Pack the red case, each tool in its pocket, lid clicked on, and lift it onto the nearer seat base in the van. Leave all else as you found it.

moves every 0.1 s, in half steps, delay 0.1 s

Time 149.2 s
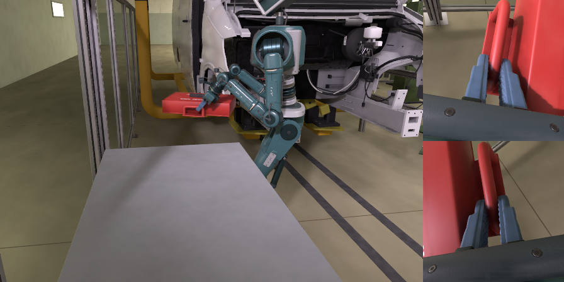C518 R496604766436577501521517596014e595602767 L479602692440576526522484596014e568602649

B558501453
B561501451
B564501448
B566501446
B568501444
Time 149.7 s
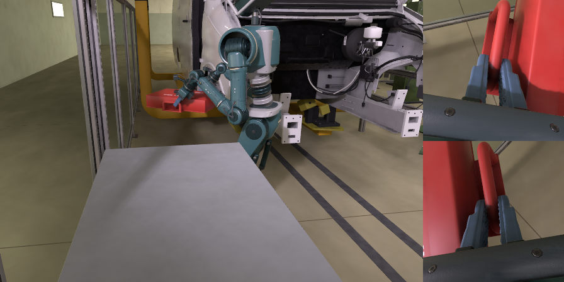C518 R477604789437577512538517591014e575602773 L447602719446576537539484591014e527602661

B570501443
B572501442
B574501440
B575501439
B576501438
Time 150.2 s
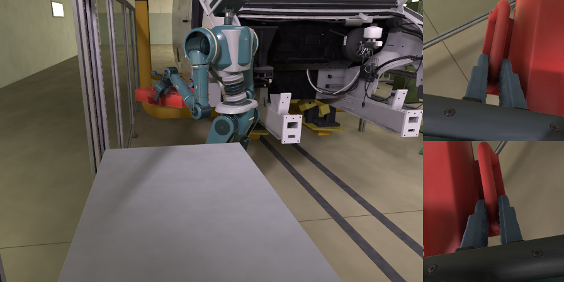C518 R461604820441577526557517581014e553602784 L417602759455576547557484580014e483602685

B576501438
B576501438
B577500438
B577500437
B577501437
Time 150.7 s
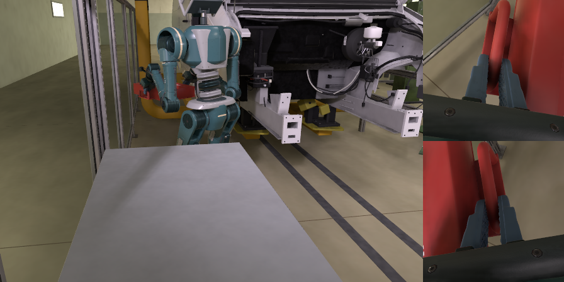C518 R451604857448577538574517565014e532602801 L394602808467576556574484565014e441602721

B576501438
B575501439
B573501440
B572501441
B571501443
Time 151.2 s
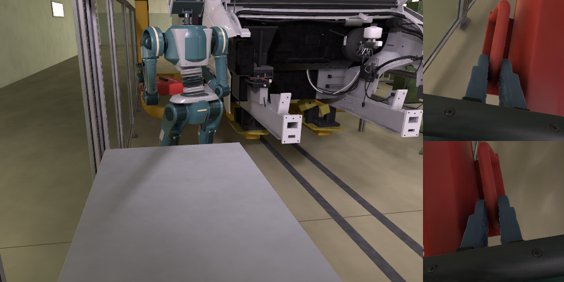C518 R450604895459577549587517547014e516602822 L383602860481576562587484546014e409602765

B569501444
B566501446
B564501447
B562501450
B559501452
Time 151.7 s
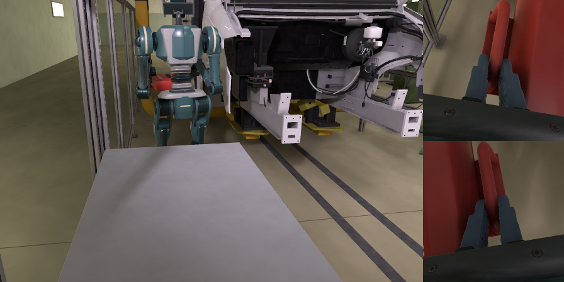C518 R457604929470577557595517528014e506602843 L384602908494576565595484527014e390602809

B556501455
B553502457
B549502460
B545502462
B542501466
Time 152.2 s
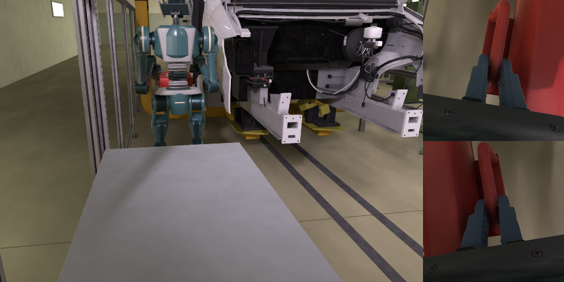C518 R467604955479577561598517512014e502602862 L392602947505576565598484511014e381602848

B538501469
B534501472
B530502475
B526502479
B522501483
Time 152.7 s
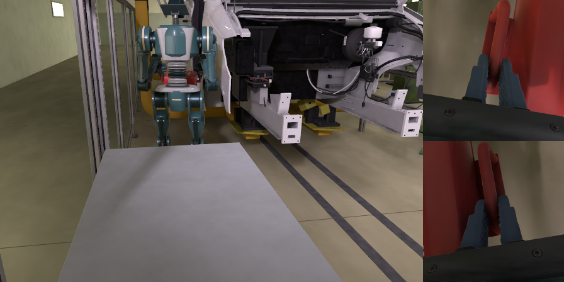C518 R477604971486577563599517501014e501602875 L401602971512576564599484500014e379602874

B517501486
B513501490
B508500493
hold
hold
